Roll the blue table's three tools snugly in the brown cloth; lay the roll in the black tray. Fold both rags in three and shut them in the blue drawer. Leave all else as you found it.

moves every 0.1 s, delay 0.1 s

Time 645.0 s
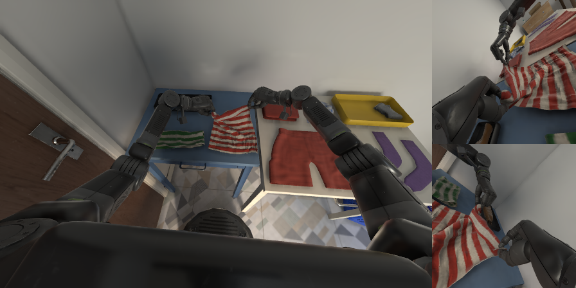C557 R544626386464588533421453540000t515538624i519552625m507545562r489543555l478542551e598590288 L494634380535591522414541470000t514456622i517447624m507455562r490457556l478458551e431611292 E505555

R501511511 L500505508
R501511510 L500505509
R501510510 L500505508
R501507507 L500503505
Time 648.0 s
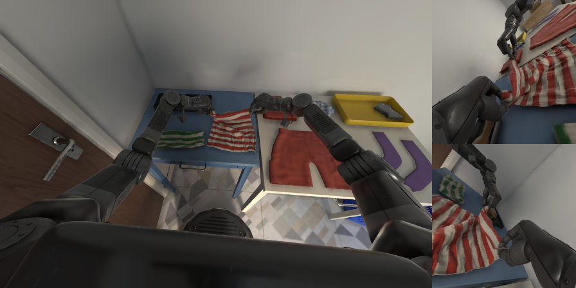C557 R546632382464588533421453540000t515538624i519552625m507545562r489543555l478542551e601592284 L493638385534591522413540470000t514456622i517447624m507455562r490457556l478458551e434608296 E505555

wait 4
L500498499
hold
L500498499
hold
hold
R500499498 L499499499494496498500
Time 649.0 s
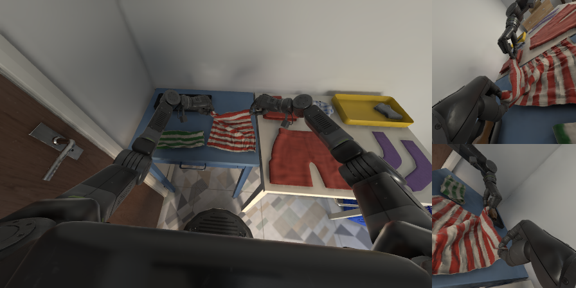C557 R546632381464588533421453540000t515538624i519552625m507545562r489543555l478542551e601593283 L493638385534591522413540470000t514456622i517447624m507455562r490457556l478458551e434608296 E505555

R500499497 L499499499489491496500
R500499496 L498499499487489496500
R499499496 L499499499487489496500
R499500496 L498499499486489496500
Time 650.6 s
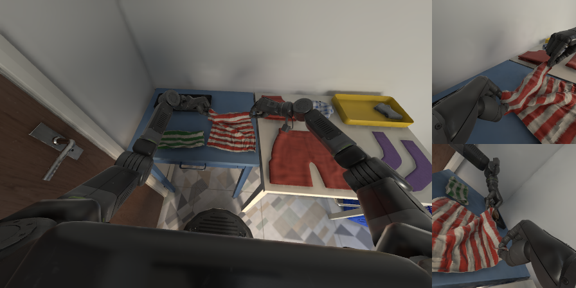C557 R546633377464587533421453540000t515538624i519552625m507545562r489543555l478542551e604594280 L492638384553584485455512412000t514456622i517447624m507455562r490457556l478458551e435609296 E505555

R499499496 L497500499487489496500
R499500496 L498500498486488496500
L498500499487489496500
L499499498492493498500
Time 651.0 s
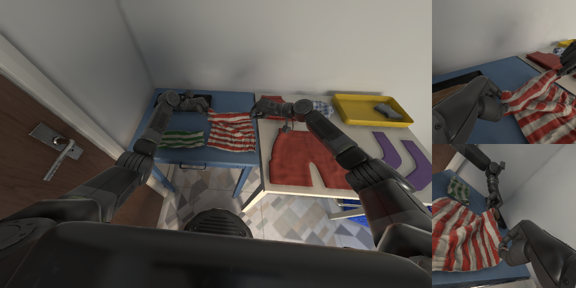C557 R546633376465588533421453540000t515538624i519552625m507545562r489543555l478542551e605594279 L491639383560577478469497405000t514456622i517447624m507455562r490457556l478458551e435609296 E505555

L499499499e497498501
hold
hold
R499499498
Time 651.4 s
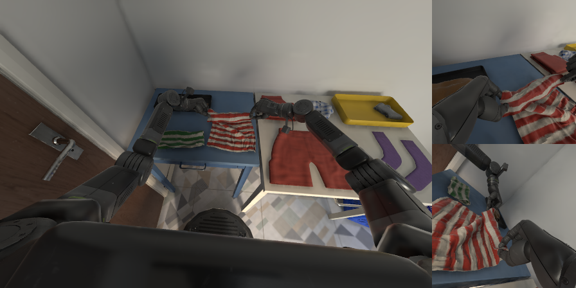C557 R546634375465588533421454540000t515538624i519552625m507545562r489543555l478542551e605594279 L492639383563574477475491404000t514456622i517447624m507455562r490457556l478458551e435609296 E505555

L499499499500500499500
hold
hold
hold
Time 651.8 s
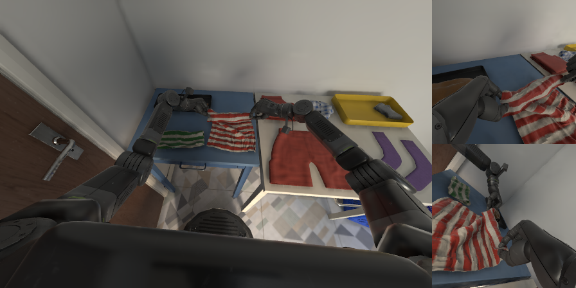C557 R546634375465588533421453540000t515538624i519552625m507545562r489543555l478542551e605594279 L491639383564574477475491404000t514456622i517447624m507455562r490457556l478458551e435609296 E505555

hold
R499501496 L502500498
R498504492 L504502497
R497506490 L506503496
R497506490 L505503496
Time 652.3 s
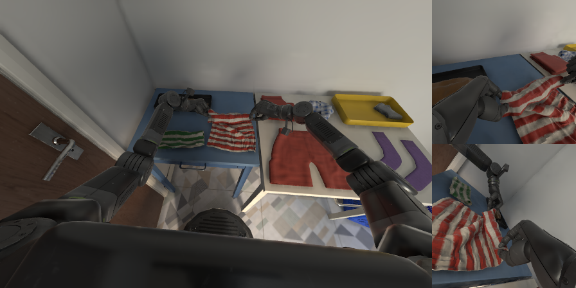C557 R546635374465588533421454540000t515538624i519552625m507545562r489543555l478542551e606595278 L492640383564574477475491404000t514456622i517447624m507455562r490457556l478458551e435609295 E505555

R496505490 L505503497
R497506490 L505503497
R497508491 L505505497
R498509493 L504506496
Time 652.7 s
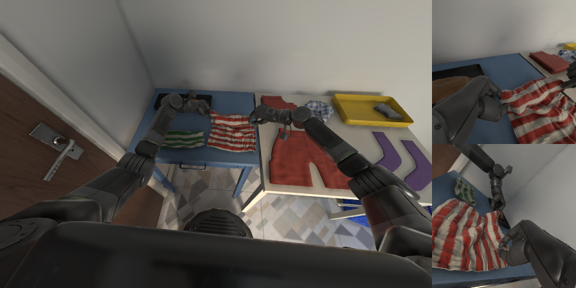C557 R545637370465588533421454540000t515538624i519552625m507545562r489543555l478542551e607596275 L494641382564574477475491404000t514456622i517447624m507455562r490457556l478458551e436610295 E505555

R497510494 L503507496
R497510495 L503506497
R497510495 L502506497
R498510495e499503498 L502506497
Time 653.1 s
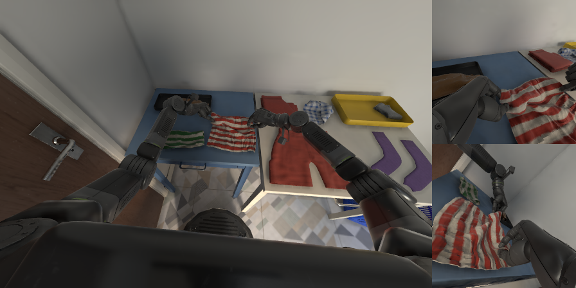C557 R544642368465588533421453540000t515538624i519552625m507545562r489543555l478542551e606599273 L496644381564574477475491404000t514456622i517447624m507455562r490457556l478458551e437611294 E505555

R498506496 L501504497500500501500
hold
hold
hold
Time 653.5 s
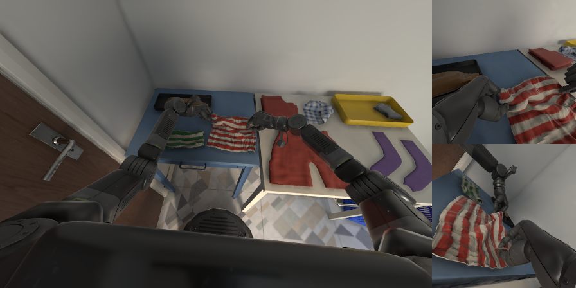C557 R543644367465588533421453540000t515538624i519552625m507545562r489543555l478542551e606599273 L497646380563574477475491404000t514456622i517447624m507455562r490457556l478458551e437612293 E505555

R500500498
R500503497
R500505496
R499505496500500501500
R499504497
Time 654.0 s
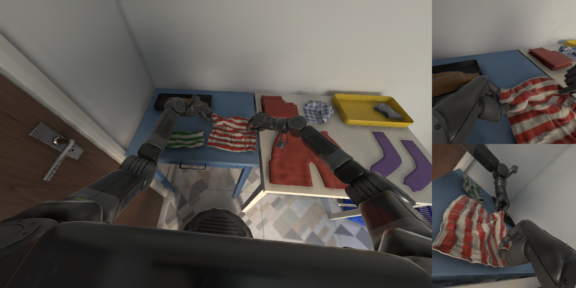C557 R543646366465588533421453540000t515538624i519552625m507545562r489543555l478542551e606600272 L497646380563574477475491404000t514456622i517447624m507455562r490457556l478458551e437612293 E505555

R499503498
R500501499
R500500499
R499501499
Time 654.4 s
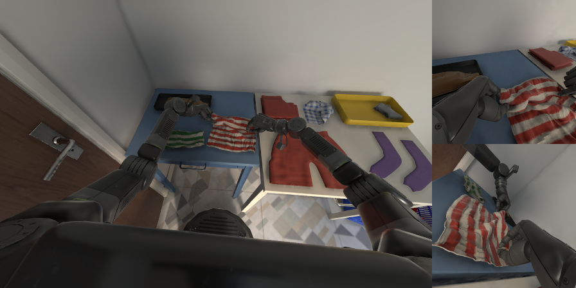C557 R543647366464587533421453540000t515538624i519552625m507545562r489543555l478542551e606601271 L497646380563574477475491404000t514456622i517447624m507455562r490457556l478458551e437612293 E505555

R499501499
hold
R499501499t502517493i501485493
R499501499t502521491i501481491
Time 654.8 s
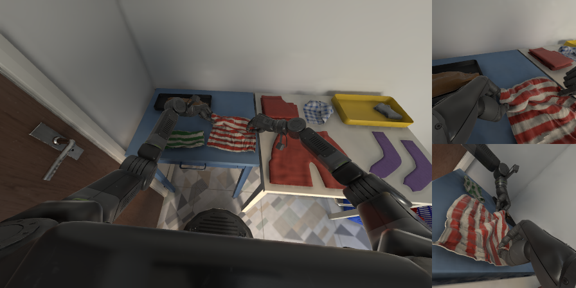C557 R543648366464587533421453540000t515539624i520552625m507545562r489543555l478542551e605601272 L497646380563574477475491404000t514456622i517447624m507455562r490457556l478458551e437612293 E505555

Rt503523490i499479489
Rt504512496i496491496
Rt507507498i499494497
hold
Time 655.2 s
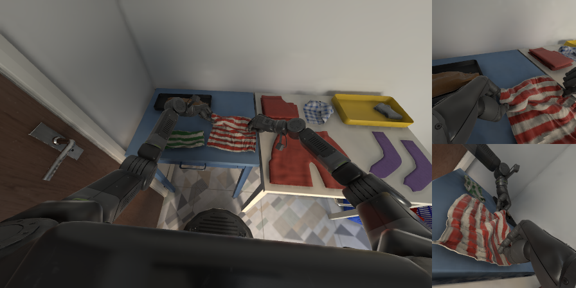C557 R543648366464587533421453540000t510551619i519538619m507545562r489543555l478542551e605602271 L497646380563574477475491404000t514456622i517447624m507455562r490457556l478458551e437612293 E505555

Rt506503500
Rt507503499i500501501
Rt507505498i500499500
R500499499t508511495i501494497r500500501
R500500499t509513494i502491495 L500501499
Rt509515493i502490494 L499499499
Ri502491494
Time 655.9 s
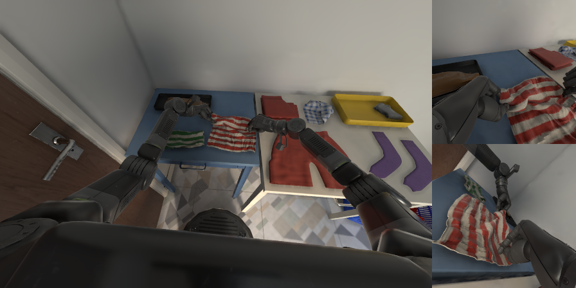C557 R543648366464587533421453540000t509552619i519537618m507545562r490543556l478542551e605602271 L497646380563574477475491404000t514456622i517447624m507455562r490457556l478458551e437612293 E505555

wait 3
Rt509518490i502489492 L500499499
R499500499t509520489i503487491 L501501499
L502503499
L502505499
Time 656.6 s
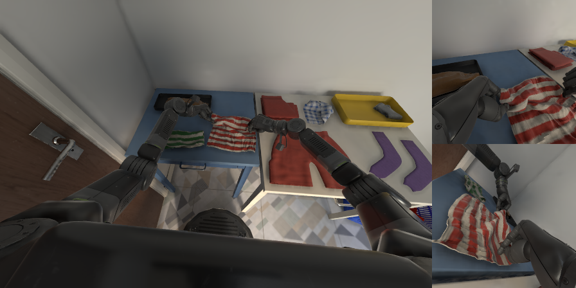C557 R543649366464587533421453540000t509554618i520535617m507545562r490543556l478542551e605602271 L497646380563574477475491404000t514456622i517447624m507455562r490457556l478458551e437612293 E505555

Rt510517490i503489492
R500500499t508510495i501495497r500500499 L501501499
Rt507503500i499502502m500500499l500501499
Rt507501501i499504503
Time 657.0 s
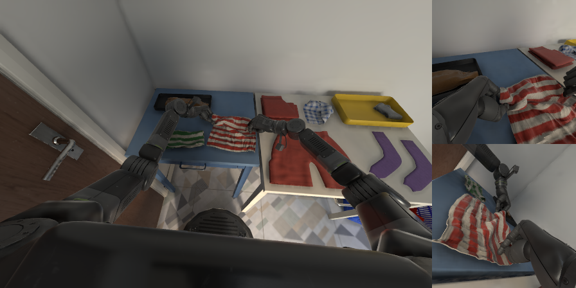C557 R543649366464587533421453540000t509553618i520535617m507545562r490543556l478542551e605602271 L497647380563574477475491404000t514456622i517447624m507455562r490457556l478458551e438612293 E505555

R499500500i500502501
Rt508504499i500499500m500500501l501499501
Rt508505498 L499500500
Rt508509497i501496498
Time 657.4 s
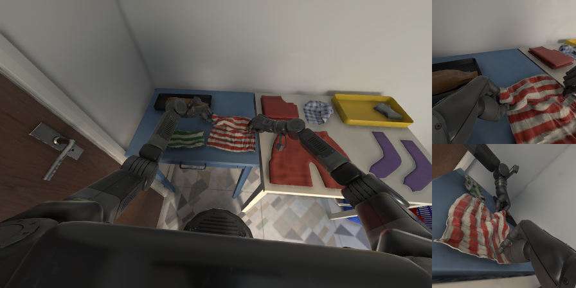C557 R543649366464587533421453540000t509551620i519538620m507546562r490543555l478542550e605602272 L497648380563574477475491404000t514456622i517447624m507455562r490457556l478458551e438612293 E505555

R500501499t509513494i502492495
Rt509516492i503489493 L500499499
R500500499t509518490i503486491
Rt510520489i504484489
Rt510520489
R500501498t510519489
Rm500499500
L499501499
hold
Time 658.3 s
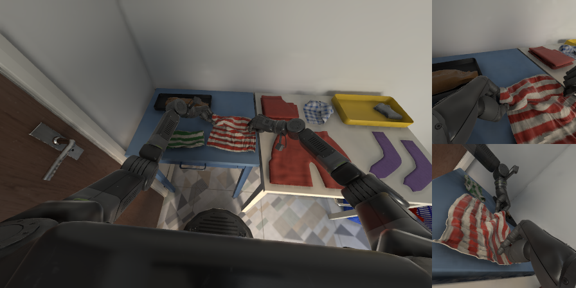C557 R543649366464587533421453540000t509555618i520535618m507546562r490543555l478542551e605602271 L498648380563574477475491404000t514456622i517447624m507455562r490457556l478458551e438612293 E505555

L499501499501500499500
L500500499
hold
R500501499
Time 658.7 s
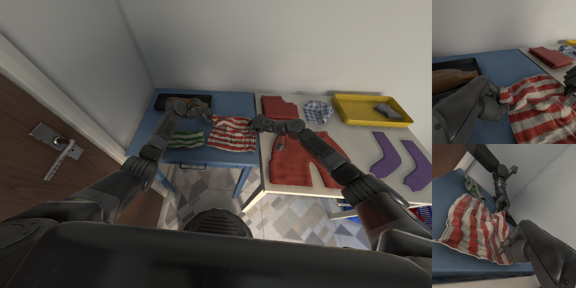C557 R543649366464587533421453540000t509555618i520535618m507546562r490543555l478542551e605602271 L497648380564574477475492404000t514456622i517447624m507455562r490457556l478458551e438613293 E505555

hold
L498500499
L496500498
L494500498
L494500498
L494499498
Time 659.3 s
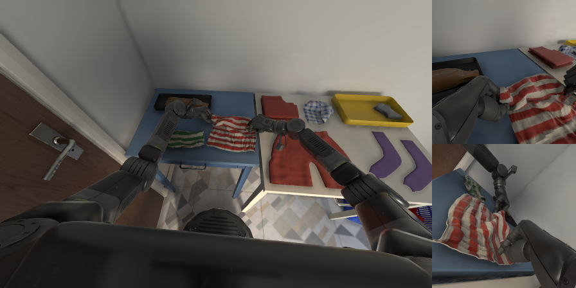C557 R543649366464587533421453540000t509555618i520535618m507546562r490543555l478542551e605602272 L496649380564574477475492404000t514456622i517447624m507455562r490457556l478458551e438613292 E505555

L494500498
L494500498
L494500498
R500500499 L494500497
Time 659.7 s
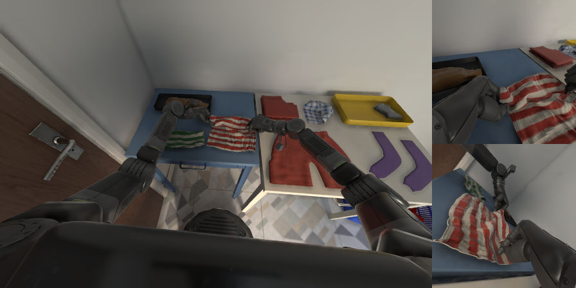C557 R543649366464587533421453540000t509555618i520535618m507546562r490543555l478542551e605602272 L494649379564574477475492404000t514456622i517447624m507455562r490457556l478458551e436613292 E505555

L494500497
R500501499 L495500497
L495500498
L495500498
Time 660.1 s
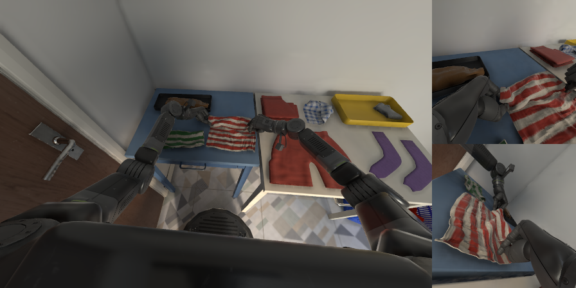C557 R543649366464587533421453540000t509555618i520535618m507546562r490543555l478542551e605602272 L492649379564574477475492404000t514456622i517447624m507455562r490457556l478458551e435614291 E505555

hold
hold
hold
hold
R500500499 L500495499498500500500
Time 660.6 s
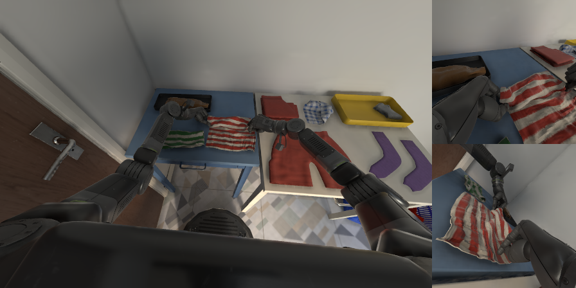C557 R543649366464587533421453540000t509555618i520535618m507546562r490543555l478542551e604602272 L491649378564574477475492404000t514456622i517447624m507455562r490457556l478458551e434614291 E505555

L500491498496500501500
R500501499 L500488497495500501500
Ri503486490 L501488497495500501500
R500500498 L501488497496500501500
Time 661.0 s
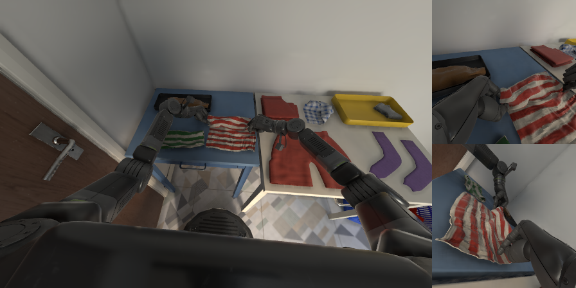C557 R543649366464587533421453540000t509555618i520535618m507546562r490543555l478542551e605602272 L491646377563573474475487404000t514456622i517447624m507455562r490457556l478458551e434613291 E505555

L501488497495500501500
L501492495494500500500
R500501499 L501496492494500500500
L502499490493500500500
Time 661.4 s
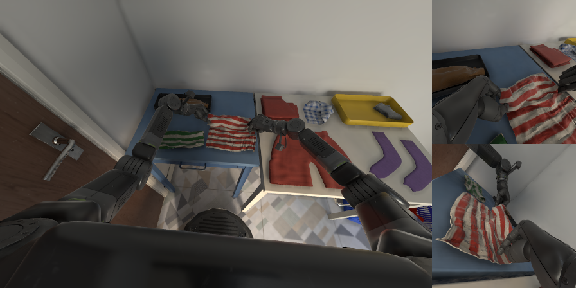C557 R543649366464587533421453540000t509555618i520535618m507546562r490543555l478542551e605602271 L492642376562572469475480405000t514456622i517447624m507455562r490457556l478458551e434611293 E505555

L502499490493500500500
R500500499 L502499491493500500500
L502500491494500500500
L501502495495500500500
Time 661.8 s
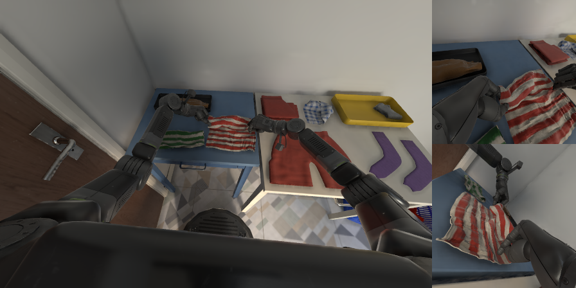C557 R543649366464587533421453540000t509555618i520535618m507546562r490543555l478542551e605602272 L492642372562569462476471407000t514456622i517447624m507455562r490457556l478458551e434611293 E505555

R500501499 L500504499
L499505502
R500500499 L499505503
L499505503
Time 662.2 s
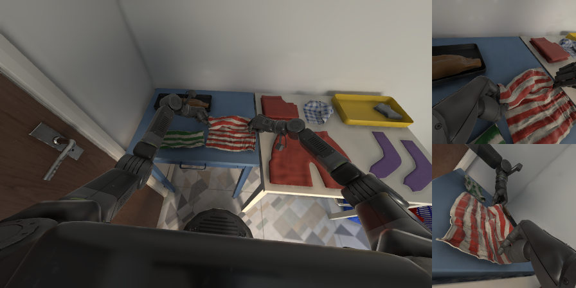C557 R543649366464587533421453540000t509555618i520535618m507546562r490543555l478542551e605602272 L493644372562567460475468408000t514456622i517447624m507455562r490457556l478458551e434611294 E505555

L499504503
L500503502
L500500501501499500500
hold
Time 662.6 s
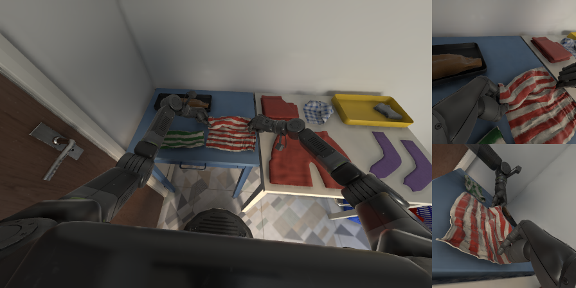C557 R543649366464587533421453540000t509555618i520535618m507546562r490543555l478542551e605602271 L493646373562567460476468408000t514456622i517447624m507455562r490457556l478458551e435610295 E505555

L499499499
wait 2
R503499499
R505497498
R507496498500500499500
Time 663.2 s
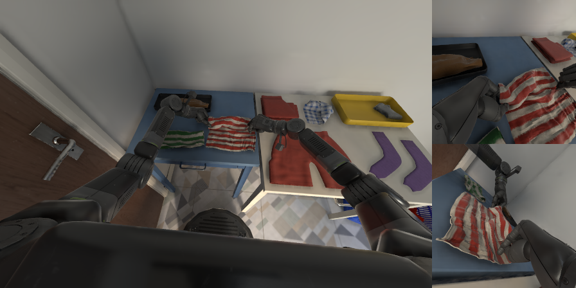C557 R543649366464587533421453540000t509555618i520535618m507546562r490543555l478542551e605602271 L493646373563567461476469408000t514456622i517447624m507455562r490457556l478458551e435611294 E505555

R506495498t509512495i502492495
R506494499t508504499i500499500m500500499l500501499
R505494499t508502500i500501501
R505493500t507497502i499507503m500499502r500499502l500499501
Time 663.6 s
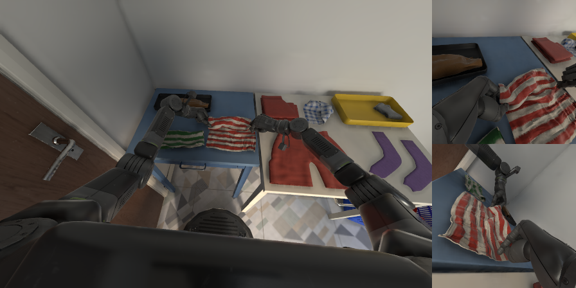C557 R546648365465588533421454540000t509553619i519536619m507546562r490543555l478542551e606601270 L493646373563567461476469408000t514456622i517447624m507455562r490457556l478458551e435611294 E505555

R506492500t506484504i497520505m500498507r500499504l501499503
R506491501t505476505i497522505m500497509r500498507l501497506
R506492501t505476505i496528506m500499508l501498505
R506492502m500500506
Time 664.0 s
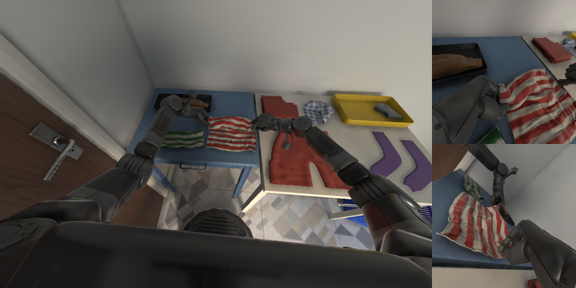C557 R549645366465588533421454540000t508546620i519544620m507543569r490542560l478540554e608600270 L493646373563567461476469408000t514456622i517447624m507455562r490457556l478458551e435611294 E505555

R506492502t503493501m500500502r500500502l500500502
Rm500500501r500500502
Rr500500502l500500502
Rr500500502
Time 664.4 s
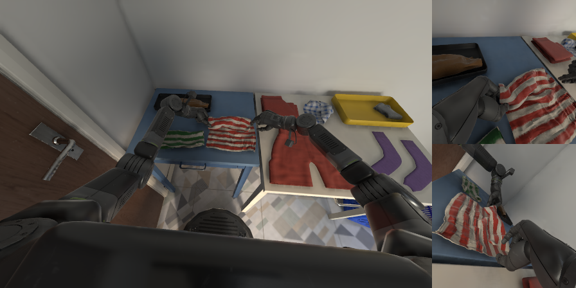C557 R551643367465588533421453540013t514527624i515567625m507543574r490541564l478539557e609599271 L492646373563567461476469408000t514456622i517447624m507455562r490457556l478458551e435611294 E505555

Rl501500502
Rr500499501
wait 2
R496499500500499503500
R492500502501497507500
R489502503502496509500
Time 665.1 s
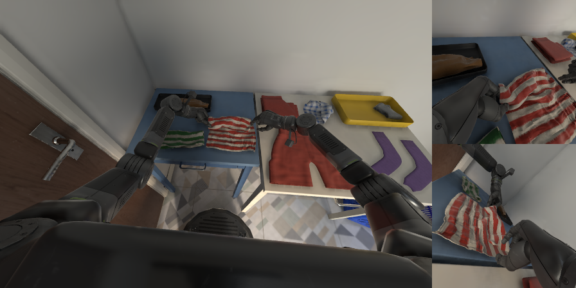C557 R550643367464587533421453539014t515526625i515567625m507543574r490540566l479539560e608599271 L493646373563567461476469408000t514456622i517447624m507455562r490457556l478458551e435611294 E505555

R488502503503496509500
R490502503502498506500
R493502502
R494501502
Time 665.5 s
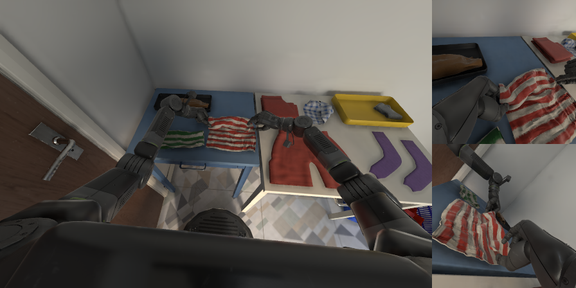C557 R546644368453582533425443534014t515526625i515567625m507543574r490540566l479539560e602604272 L493646373563567461476469408000t514456622i517447624m507455562r490457556l478458551e435611294 E505555

R494501502
R493501502
R493500502
R493499501
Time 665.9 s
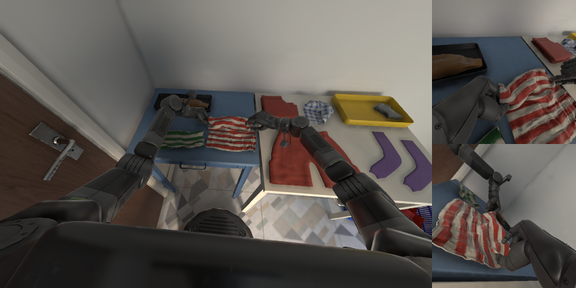C557 R544645369452581533426443534014t515526625i515567625m507543574r490540566l479539560e600604274 L493646373563567461476469408000t514456622i517447624m507455562r490457556l478458551e435611294 E505555

R493499501
R492499501
R493499501
R495499500
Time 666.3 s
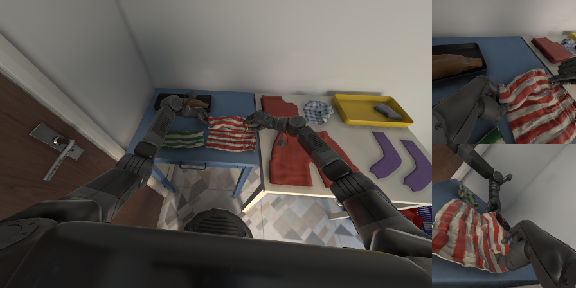C557 R541645370453582533426443534014t515526625i515567625m507543574r490540566l479539560e598605275 L493646373563567461476469408000t514456622i517447624m507455562r490457556l478458551e435611294 E505555

hold
hold
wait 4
R501499499
hold
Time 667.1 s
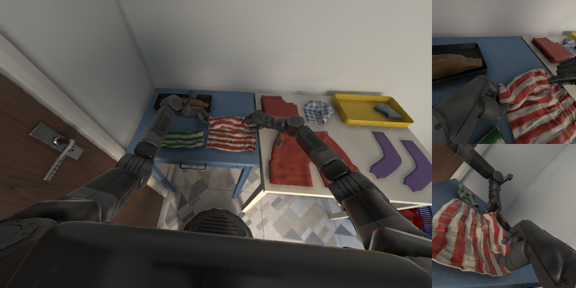C557 R540645370453582533426443534014t515526625i515567625m507543574r490540566l479539560e598605275 L493646373563567461476469408000t514456622i517447624m507455562r490457556l478458551e435611294 E505555

hold
hold
R498499500498500495500
R496499500495500490500e508484510
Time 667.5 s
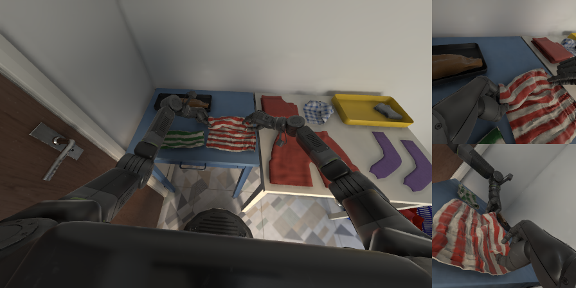C557 R540645370453582533425443535014t515526625i515567625m507543574r490540566l479539560e598605275 L493646373563567461476469408000t514456622i517447624m507455562r490457556l478458551e435611294 E505555

R496498501494500487500
R496499501494500487500
R496499501494499486500
R496499501494499487500t501502500i500498500
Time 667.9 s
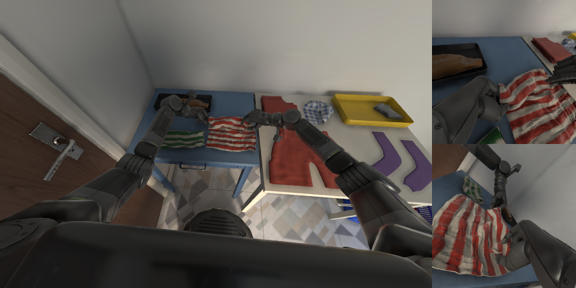C557 R539646370467591526417459538014t515526625i515567625m507543574r490540566l479539560e601599279 L493646373563567461476469408000t514456622i517447624m507455562r490457556l478458551e435611294 E505555

R498499500496500491500t501506499i501495499l500500499
R500500499t500503500i500498500l500500499
R502499498t500504499i500496499
R502499498t501511497i501489497m500500498r500501498l500500498
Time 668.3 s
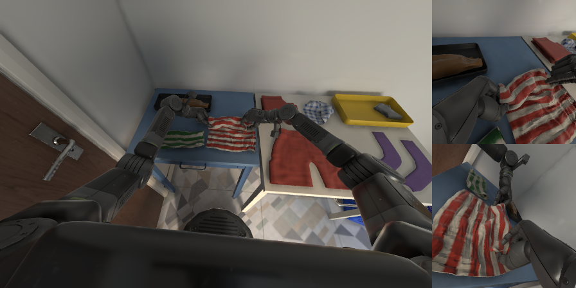C557 R539646370477595522413470540008t515530624i516564625m507543574r490540566l479539559e601594283 L493646373563567461476469408000t514456622i517447624m507455562r490457556l478458551e435611294 E505555

R502499498t500502500i500497500m499500500r500500501l500500501
R501499498t500505499i500496499m499500500r500500499l501500500
R502499498t499496502i499504502m500500502r500500501l501500501
R502500498t500500501i500500501
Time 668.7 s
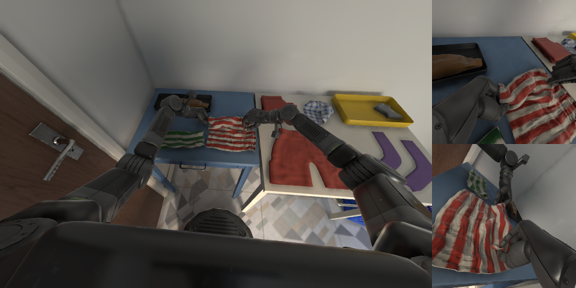C557 R540647370477595522413470540000t515536623i516558624m506543573r490540565l479539559e602594282 L493646373563567461476469408000t514456622i517447624m507455562r490457556l478458551e435611294 E505555

R502500498t500501501i500499501l500500501
R502500498t500504500i500496500
Rt500504500i501496500
R502499498t500504500i501496500
